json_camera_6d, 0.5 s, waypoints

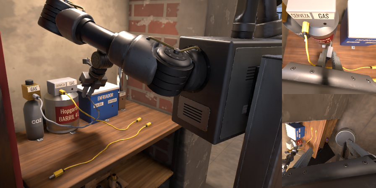R 487 -252 997, -42 84 35, 90 44 3, 110. L -256 2 1003, -46 69 55, 75 -2 66, 19. Camera 534, 5 -95 -31
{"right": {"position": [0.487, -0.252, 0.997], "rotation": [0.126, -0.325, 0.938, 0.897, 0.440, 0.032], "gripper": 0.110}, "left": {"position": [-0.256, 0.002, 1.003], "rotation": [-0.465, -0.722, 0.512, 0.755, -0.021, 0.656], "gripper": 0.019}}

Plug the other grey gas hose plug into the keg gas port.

{"right": {"position": [0.488, -0.252, 0.997], "rotation": [0.127, -0.324, 0.938, 0.897, 0.440, 0.031], "gripper": 0.110}, "left": {"position": [-0.275, -0.009, 0.997], "rotation": [-0.558, -0.705, 0.438, 0.646, -0.038, 0.763], "gripper": 0.000}}
